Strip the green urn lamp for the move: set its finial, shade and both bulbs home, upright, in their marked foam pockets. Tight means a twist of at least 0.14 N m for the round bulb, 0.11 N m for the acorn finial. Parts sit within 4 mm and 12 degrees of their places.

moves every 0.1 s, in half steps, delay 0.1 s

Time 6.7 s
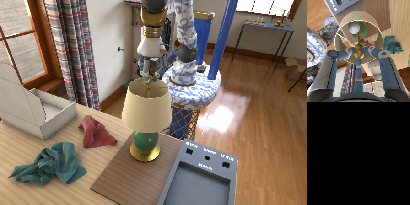C535 R504578396500600499410500457019t500483646i515509645m484509646e529509473

R498500500500388500500
R498500498500390500500
R498500498500388500500
R498500498500388500500e477506506
R498500498500388500500
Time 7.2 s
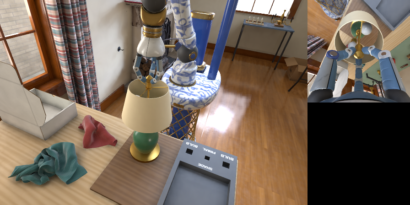C535 R504578396501600499491499400019t500483646i515509646m484509646e525510475

R498500498500388500500
R500500498500388502500
R500500498500388502500e472510505
R500500498500388500500
R500500498500388500500
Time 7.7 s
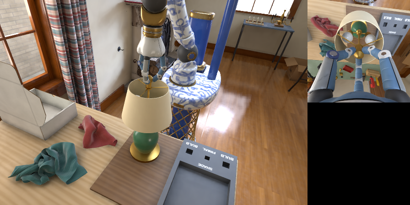C535 R504578396500600499581499442019t500484646i515509646m485509646e518512477

R500500498500388500500
R500500498500388500500e460520503
R500500498500388500500
R500500498500388500500
R500500498500388502500
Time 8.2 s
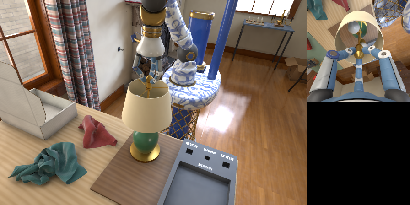C535 R504578396501600499591500541019t500484646i515509646m485509646e508517478

R500500498500388502500e455530500
R500502498500396500500
R500500500500436500500
R500500500500476500500
hold
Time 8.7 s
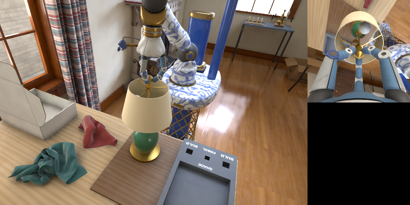C535 R504578396500600498542501591019t500484646i515509646m484509646e500523478

Ri481488489m520487488
Rt500513494i486490492m516490491
Rt500504498i495497498m506497498
R500502500500502500500t500499500i500501500m500501500
Rt500499500i501501500m499501500
R500502500500510500500t500499500i501501500m499501500
R500500500500546500500t500498500i502501500m498501500
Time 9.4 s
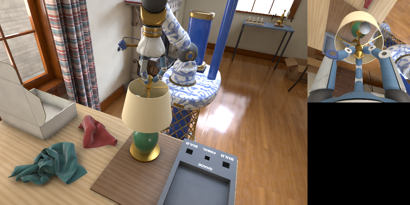C535 R504578396501600498544501590023t500482646i517510646m483511646e501523478

R500498500500586500500t500496500i503502500m497501500
R500498500500604500500
R500498500500608500500t500497500
R500498500500608500500t500498500
R500498500500610500500t500498500i501500500e534480498
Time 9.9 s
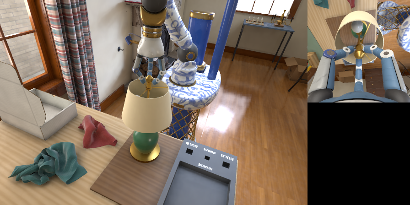C535 R504578396500600499596500529030t500477646i520512646m480512646e511516477

R500498500498610500500m499500500
R500498502500608500500
R500498502500608500500
R500500500500608500500
R500500500500608500500
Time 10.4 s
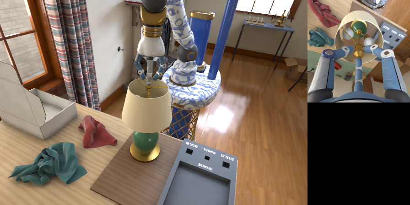C535 R504578396500600499568499427032t500476647i521512646m479512646e520511476

R500498500498610500500e520494497
R500498500498608500500
R500500500500608498500
R500500500500608498500
R500498500500608500500
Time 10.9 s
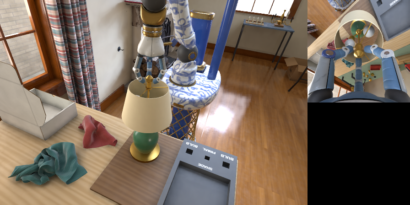C535 R504578396501600499474499404032t500476647i521512646m479512646e526510475

R500498502500608500500
R500500500500610500500
R500500500500610500500
R500498500500608500500
R500498500498608500500e506498499
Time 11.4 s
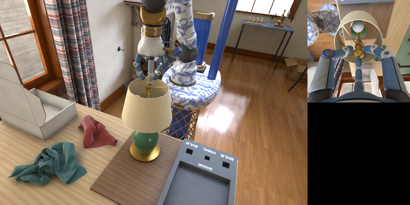C535 R504578396501600499408500462032t500476647i521512646m479512646e530509473

R500500500500608500500
R500500500500608500500
R500498500500608500500
R500498502500610500500
R500500502500610500500
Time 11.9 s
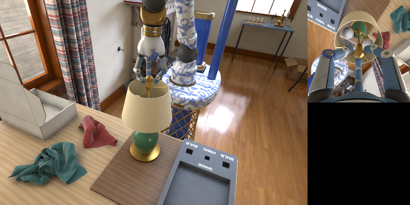C535 R504577396501600499418501558032t500476647i521512646m479512646e532508472

R500500500500608500500
R500500500498600500500
R500500500500564500500
hold
R500498500500504500500
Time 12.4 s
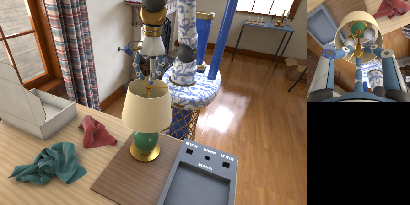C535 R504578396501600499484501599032t500476647i521512646m479512646e534508471

hold
R500500500
Rt500503500i498499500m502499500
Rt500505500i497498500m504498500
R500498500500498500500t500505500i497498500m504498500
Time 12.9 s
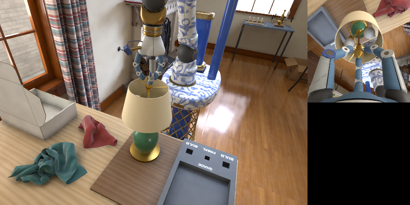C535 R504578396501600499484501599030t500477647i520512646m480512647e534508472

Rt500505500i496498500m504498500
R500500500500490500500t500505500i496498500m504498500
R500500502500454500500t500501500m504498500
R500500502500414500500t500503498i497498498m504498498
R500500500500394502500t500507496i492495495m509495495e487502506
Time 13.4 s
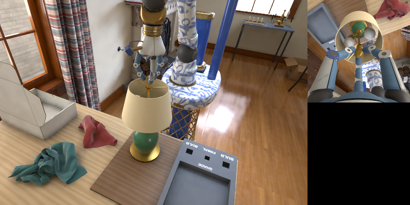C535 R504577396501600499461502592022t500481647i517510647m483509647e534508472

R498500500500392502500t500512495i488492493m513493493
R498500500500392500500t500511495m513493493
R500500500500390500500
R498498500500390500500
R498498500500392500500m513494493
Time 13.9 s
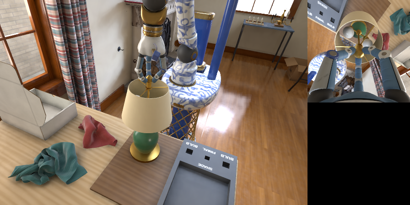C535 R504578396500600498401501516020t500483646i516509646m484508646e531509473

R498500500500392500500
R498498500500390500500e482504503
R498498498500390502500
R498500498500392502500
R500500498500392500500
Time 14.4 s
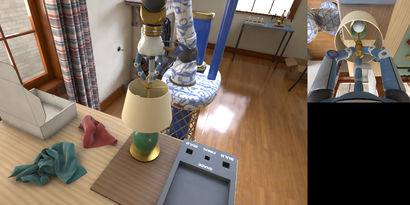C535 R504577396500600498434499425020t500483646i516509646m484509646e528509474

R500498498502392500500e478506504
R500498498500390500500
R500500498500390500500
R500500500500390500500
R500500498500390500500e475508506
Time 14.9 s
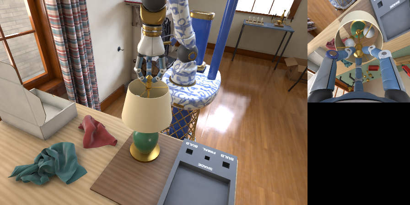C535 R504577396501600499528499404020t500483646i516509646m484509646e523511475

R500500498500390502500
R500500498500392502500
R500500498500392500500e468514506
R500500498500392500500
R500500500500392500500
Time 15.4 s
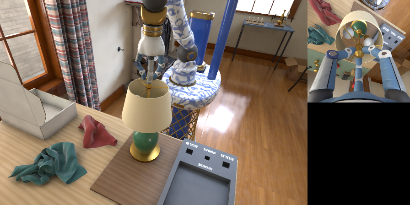C535 R504577396501600499596499473020t500483646i516509646m485509646e515514477

R500500500500390500500e460522505
R500500500502390500500
R500500500500390500500
R500502500500392500500
R500502500500400500500
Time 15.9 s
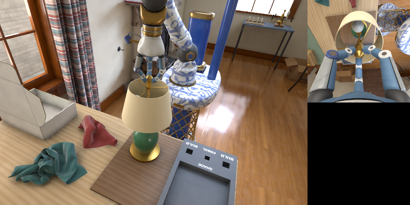C535 R504577396501600499566501575020t500483646i516509646m484509646e505520478

R500500498500436500500
R500500500500476500500
hold
hold
Rt500507497i492494496m510494496
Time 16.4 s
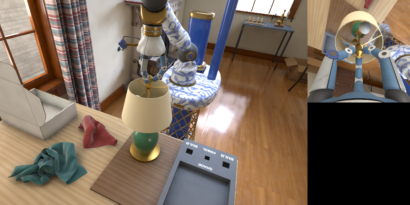C535 R504577396501600499542501591020t500483646i516509646m484509646e502522478

R500500500500502500500t500503499i497498499m503498499
Rt500499500i501500500m499500500
R500502500500510500500t500499500i501501500m499501500
R500502500500546500500t500498500i501501500m499501500e510490500
R500500500500586500500t500498500i502501500m498501500
R500498500500606500500t500497500i503502500m497501500
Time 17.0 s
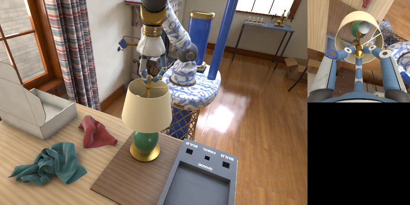C535 R504577396501600499562501578024t500481646i518510646m482511647e505520478

R500498500500610500500m498501500
R500498500500610500500t500497500i501501500
R500498500500608500500m499501500
R500498500498608500500t500498500i501500500
R500498502498608500500e530486499
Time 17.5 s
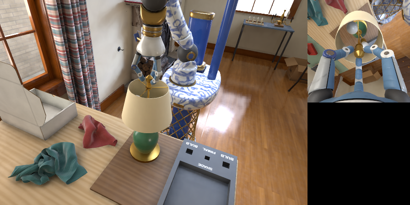C535 R504577396501600499599499488031t500477646i520512646m480512647e516513477

R500500502500608500500t500499500
R500500500500608500500
R500498500500608500500
R500498500500610500500
R500500500498610500500
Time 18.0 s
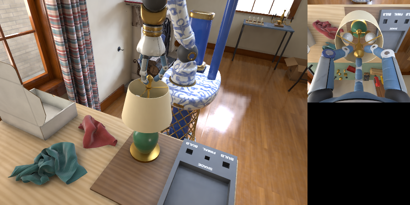C535 R504577396500600499543499410032t500476646i521512646m479512647e523511475

R500500500498610500500
R500498502500608498500
R500498500500608498500e508498497
R500500500500610500500
R500500500500608500500
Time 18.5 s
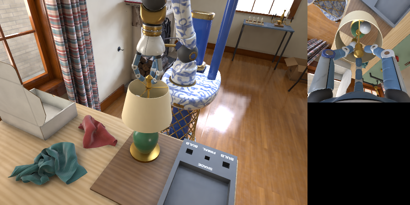C535 R504577396501600499437500422032t500476646i521512646m479512647e527509474

R500500500500608500500
R500500500500610500500
R500500500498610500500
R500498500498608500500
R500498500500608500500
